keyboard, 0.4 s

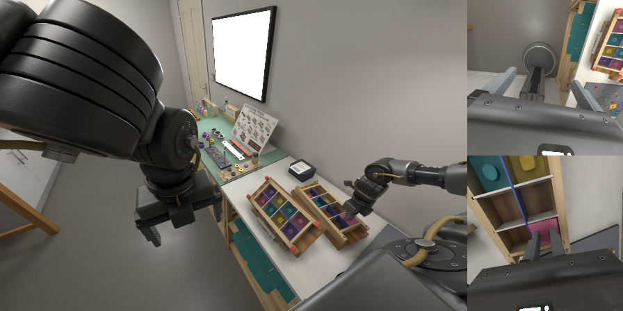R 523 644 394, 8 100 3, 94 -9 33, 20. L -90 303 164, 0 100 0, 91 0 40, 110. Base. Camera 1588, 0 60 80, 100 0 0

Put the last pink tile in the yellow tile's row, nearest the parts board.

R> d2 f5 w1 k2 j4 x20
